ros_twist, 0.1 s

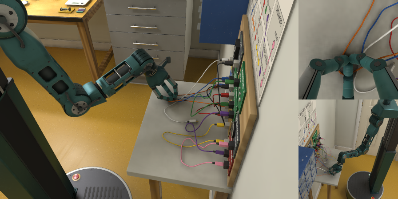R 474 234 16, 53 -10 -84, 24 -93 27, 1, tips 0 -7 151, 9 5 153, -8 5 152. Camera 447 -539 746, -6 72 -69, 100 3 -6

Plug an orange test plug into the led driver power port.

twist: {linear: {x: -0.040, y: 0.073, z: 0.000}, angular: {x: 0.00, y: 0.00, z: 0.00}}
gripper: {position: 0.004}
thumb: {thumb_x: 0.000, thumb_y: 0.000, thumb_z: 0.000}
index: {index_x: 0.000, index_y: 0.000, index_z: 0.000}
middle: {middle_x: 0.000, middle_y: 0.000, middle_z: 0.000}
